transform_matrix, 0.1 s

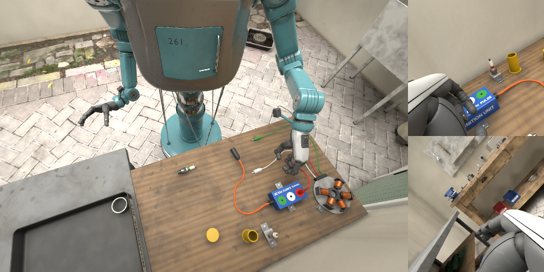R 190 -433 744, 99 -17 1, -17 -98 -7, 96, tips 15 -12 123, 21 106 124, 4 106 125. L 470 291 866, 15 -30 -94, -98 -20 -10, 12, tips 17 -28 107, 17 -66 108, 6 -43 74. Base. Camera 661 -16 1460, -47 8 -88, 8 100 5
right matrix: -0.025 -0.166 0.986 0.190 -0.065 -0.984 -0.167 -0.433 0.998 -0.068 0.014 0.744; gripper: 0.096; thumb: 0.015 -0.012 0.123; index: 0.021 0.106 0.124; middle: 0.004 0.106 0.125
left matrix: 0.156 -0.976 0.154 0.470 -0.932 -0.197 -0.304 0.291 0.327 -0.096 -0.940 0.866; gripper: 0.012; thumb: 0.017 -0.028 0.107; index: 0.017 -0.066 0.108; middle: 0.006 -0.043 0.074
base: 0.000 0.000 0.000

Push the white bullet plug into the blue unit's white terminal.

right matrix: -0.025 -0.166 0.986 0.190 -0.065 -0.984 -0.168 -0.433 0.998 -0.068 0.014 0.744
left matrix: 0.203 -0.964 0.175 0.459 -0.829 -0.264 -0.492 0.289 0.521 -0.045 -0.853 0.853; middle: 0.006 -0.044 0.074
